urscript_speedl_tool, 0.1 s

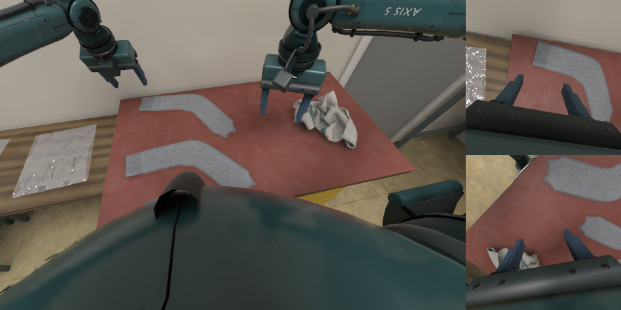R 114 304 328, 0 100 -1, -97 1 23, 73. L -306 330 486, -5 94 33, 99 0 15, 73. Base. Camera 674, 0 83 56, 100 0 0

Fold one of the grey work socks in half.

speedl(in_tool([-0.051, 0.214, 0.117, 0.01, -0.03, 0.97]), a=5) # right
rq_move(150) # right
speedl(in_tool([0.076, -0.086, 0.239, 0.00, 0.80, 0.08]), a=5) # left
rq_move(152) # left
set_base([0.000, 0.000, 0.00])
